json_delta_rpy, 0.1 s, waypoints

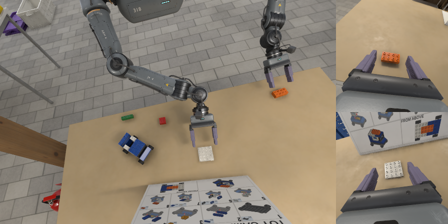R 681 88 60, 84 -9 -54, -11 -99 0, 82. L 473 517 63, 81 9 -58, 11 -99 0, 82. Camera 899 2 785, -49 -5 -87, 17 97 -15

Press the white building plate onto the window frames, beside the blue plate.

{"right": {"position": {"x": 6.8, "y": -1.2, "z": -1.0}, "rotation": {"roll": 0.0, "pitch": 0.0, "yaw": 0.1}}, "left": {"position": {"x": 0.0, "y": -0.3, "z": 0.2}}}
